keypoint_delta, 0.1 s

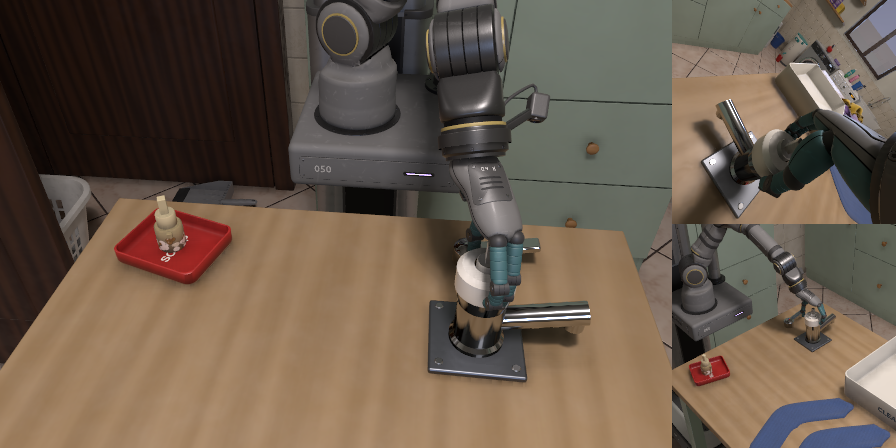R 138 413 425, 0 100 0, 11 0 -99, 60, tips 10 2 104, 15 75 105, 3 76 104. Camera 516, -2 63 77, 100 3 0

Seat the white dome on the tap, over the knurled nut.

R501472500498501520502501480t502489500i502515499m500514501
